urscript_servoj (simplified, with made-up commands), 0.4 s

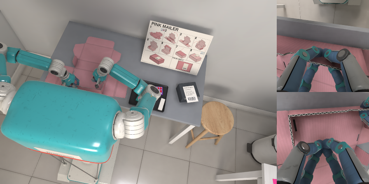R joints 48 23 -52 110 59 -91 34, 362 -8 105, 0 34 -94, 71 67 24, 0, tips 0 -6 124, 8 0 124, 0 7 123, -8 0 124. L joints 61 51 -84 126 63 -60 46, 312 116 57, 1 -32 -95, -72 66 -22, 1, tips 0 5 122, 6 0 122, 0 -9 122, -10 0 120. Torso joints 441. Base. Camera -205 -261 1256, 43 -2 -90, 18 -98 10
right: servoj([0.8385, 0.3996, -0.9155, 1.9188, 1.0238, -1.5800, 0.5879])
right: rq_move(255)
right: set_thumb([0.000, -0.006, 0.124])
right: set_index([0.008, 0.000, 0.124])
right: set_middle([0.000, 0.007, 0.123])
right: set_ring([-0.008, 0.000, 0.124])
left: servoj([1.0575, 0.8970, -1.4580, 2.1988, 1.0978, -1.0426, 0.7947])
left: rq_move(253)
left: set_thumb([0.000, 0.005, 0.122])
left: set_index([0.006, 0.000, 0.122])
left: set_middle([0.000, -0.009, 0.122])
left: set_ring([-0.010, 0.000, 0.120])
set_torso([0.441])
set_base([0.000, 0.000, 0.0000])

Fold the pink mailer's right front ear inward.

right: servoj([0.7926, 0.4338, -0.8334, 1.8792, 1.0691, -1.5539, 0.6430])
right: rq_move(237)
right: set_thumb([0.000, -0.016, 0.124])
right: set_index([0.016, 0.000, 0.124])
right: set_middle([0.000, 0.016, 0.123])
right: set_ring([-0.015, 0.000, 0.123])
left: servoj([1.0493, 0.8882, -1.4675, 2.1796, 1.0994, -1.0387, 0.7857])
left: rq_move(255)
left: set_thumb([0.000, -0.015, 0.107])
left: set_index([-0.023, 0.000, 0.098])
left: set_middle([0.000, 0.018, 0.101])
left: set_ring([0.014, 0.000, 0.103])
